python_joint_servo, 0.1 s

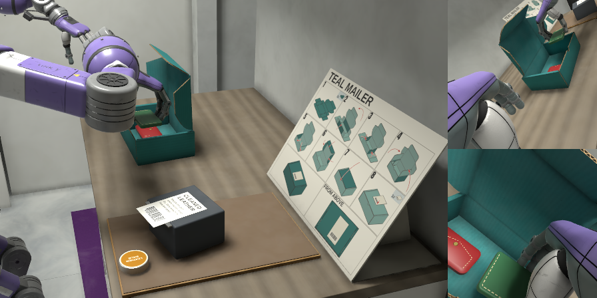R joints 104 48 -78 130 46 -92 80, 475 -118 115, -2 0 -100, 100 -4 -2, 53, tips 15 8 124, 21 76 125, 4 76 125, -12 76 122. L joints 62 98 -37 117 130 -44 -51, 427 299 163, 12 -17 -98, -56 80 -21, 79, tips 15 0 124, 21 -94 125, 4 -94 125, -12 -95 121. Torso joints 376. Base. Camera 30 -1315 633, 44 78 -44, 87 -49 0
right.servo_j([1.816, 0.843, -1.354, 2.277, 0.805, -1.597, 1.393])
right.gripper.move(0.053)
right.move_thumb(0.015, 0.008, 0.124)
right.move_index(0.021, 0.076, 0.125)
right.move_middle(0.004, 0.076, 0.125)
right.move_ring(-0.012, 0.076, 0.122)
left.servo_j([1.075, 1.710, -0.654, 2.038, 2.267, -0.768, -0.896])
left.gripper.move(0.079)
left.move_thumb(0.015, 0.000, 0.124)
left.move_index(0.021, -0.094, 0.125)
left.move_middle(0.004, -0.094, 0.125)
left.move_ring(-0.012, -0.095, 0.121)
torso.move(0.376)
base.move(0.000, 0.000, 0.000)

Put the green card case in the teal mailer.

right.servo_j([1.759, 0.770, -1.388, 2.166, 0.692, -1.549, 1.407])
right.gripper.move(0.038)
right.move_thumb(0.016, 0.028, 0.122)
right.move_index(0.021, 0.065, 0.123)
right.move_middle(0.004, 0.072, 0.124)
right.move_ring(-0.012, 0.073, 0.121)
left.servo_j([1.075, 1.712, -0.655, 2.040, 2.269, -0.765, -0.897])
left.gripper.move(0.080)
left.move_index(0.021, -0.094, 0.126)
left.move_middle(0.004, -0.093, 0.125)
